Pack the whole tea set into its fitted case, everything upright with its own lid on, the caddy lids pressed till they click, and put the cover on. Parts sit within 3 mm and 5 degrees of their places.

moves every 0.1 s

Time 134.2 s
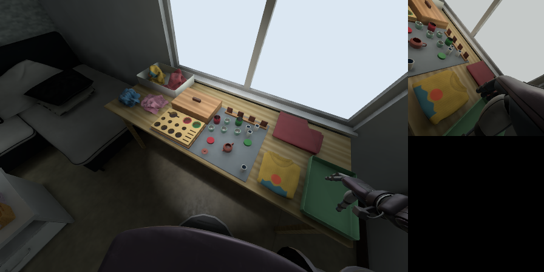C554 R609620279500600500522500598081t513490603i518589604m503590605r489590602l476588586e610539201 E512554

R499500501
hold
Ri501500500r500491501l500498501
Rm501500500r500464495l502480506
Ri502500500m502500500r502446473l505455497
Rr502455456l506448474
Rl504466460
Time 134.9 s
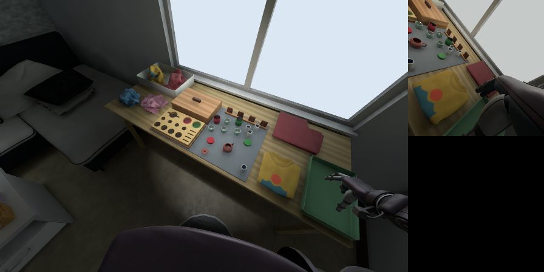C554 R609620279500600500522500598081t513490603i519589604m505590605r491537579l480544584e610539201 E512554

Rr501496480l502488467
Rl500499487
Rt500501500i500499500m500499500r500501495l500501495
R496500502t500512501i500485501m500488500
R492501506
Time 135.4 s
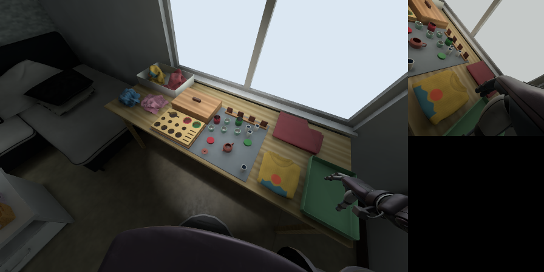C554 R609620279500600500522500598081t513492604i520585605m505587605r492534556l482533551e611539201 E512554

R484506513500500499500t500514501i500487500m500488500
R476513521t500512500i500490500m500488500
R469520527t500506500i500495500m500490500
R466525531t500506500i500496500m500495500
R464529532t500502500i500499500
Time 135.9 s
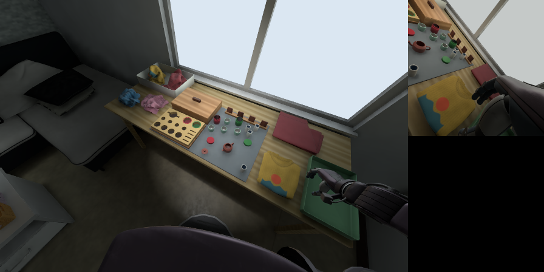C554 R597628289500600500522500598049t513508604i520569605m505569605r492534555l482533550e615550213 E512554

R463530532500499500500t500511499i500495500m500497499r500500499l500500499
R463531531t500501500i500499500m500499500r500500501l500499500
R464531531t500510499i500494499m500494499r500500499l500500499
R464531530t500497500i500502500m500500501r500500501l501500501
R464532530t500497500i500502500
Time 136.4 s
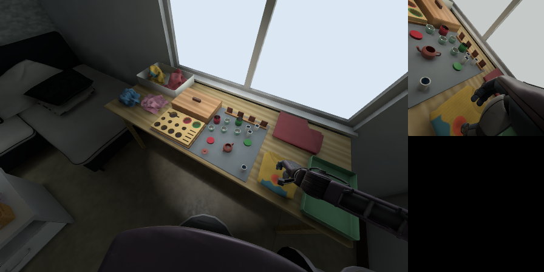C554 R580643305500600500521500598036t513516604i520564605m505566605r492534555l482533549e614569235 E512554

R465532530m500502500
R466533529e478533539
R465534529
R466534529
R469534526500499500500
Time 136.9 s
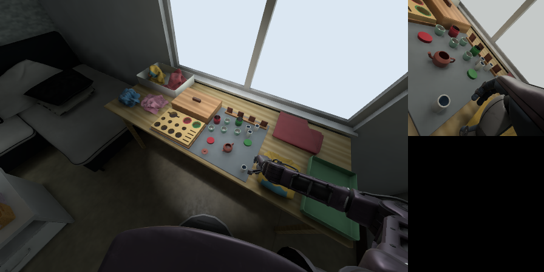C554 R563660320500600500521500598044t513511604i520568605m505567605r492534556l482533550e603587255 E512554

R473533522
R481528515
R490521507
R497512502
hold
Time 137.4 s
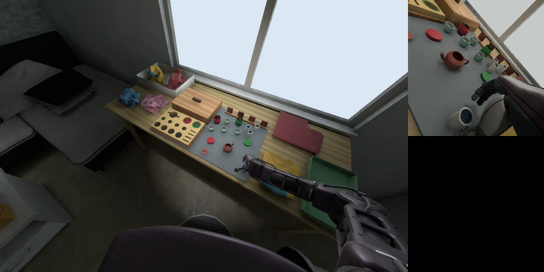C554 R555673326500600499520501598044t513511604i520568605m505567605r492534556l482533550e593596261 E512554

hold
hold
hold
hold
R499499500
R498499500
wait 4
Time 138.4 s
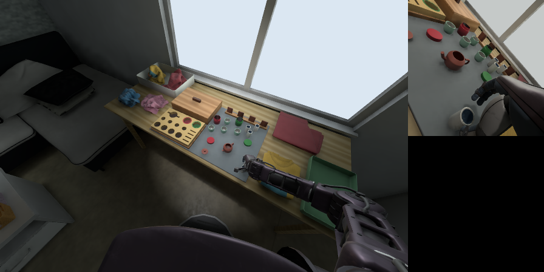C554 R555673326500600500520500598044t513511604i520568605m505567605r492534556l482533550e593596261 E512554

R500502499
R500505499e499500502
R500506499
R499506500
R499506500
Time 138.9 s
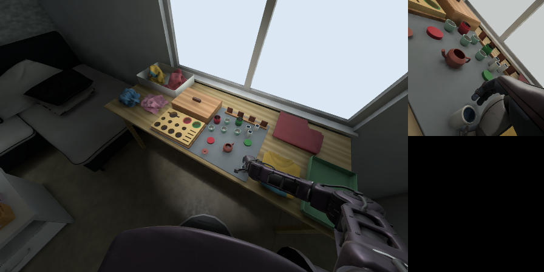C554 R555675326500600500520500598044t513511604i520568605m505567605r492534556l482533550e592597262 E512554

R499506500
R499505500
R499506499
R499506500501500499500
R499505500
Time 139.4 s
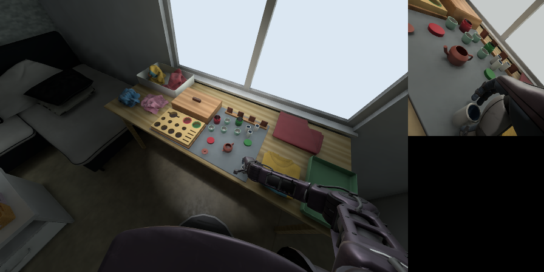C554 R555678326500600500520500598044t513511604i520568605m505567605r492534556l482533550e590598262 E512554

hold
hold
hold
Rt500506500i500495500m500495500
hold
Ri500495500
